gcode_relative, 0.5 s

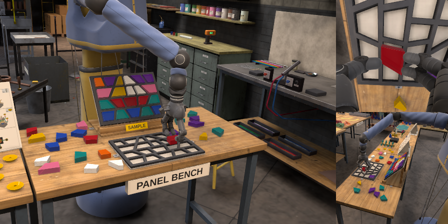R 909 -280 58, -1 0 -100, -97 24 1, 39, tips 0 -31 159, 15 30 160, -15 30 161. Base. Camera 1917 -1290 693, -68 65 -34, 68 74 6

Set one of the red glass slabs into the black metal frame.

G91 G1 X-0.6 Y1.2 Z-16.9 A0.0 B0.0 C0.0 S23.9
